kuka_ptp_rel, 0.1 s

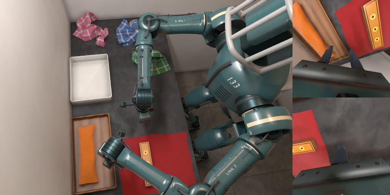R joints 88 10 -100 92 88 -80 79, 418 23 77, 0 -1 -100, 6 -100 1, 0. L joints 85 36 -86 78 -97 87 -89, 562 214 124, 6 1 -100, -76 65 -4, 51. Torso joints 320. Camera 511 372 1063, -12 -40 -91, -99 15 6

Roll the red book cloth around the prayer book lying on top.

R: PTP_REL {A1 -0.34, A2 -1.28, A3 0.08, A4 -1.24, A5 -0.09, A6 -0.01, A7 0.61}
R: GRIP(0.5)
L: PTP_REL {A1 0.04, A2 -0.07, A3 -0.07, A4 -0.43, A5 0.32, A6 0.29, A7 -2.57}
L: GRIP(47.7)
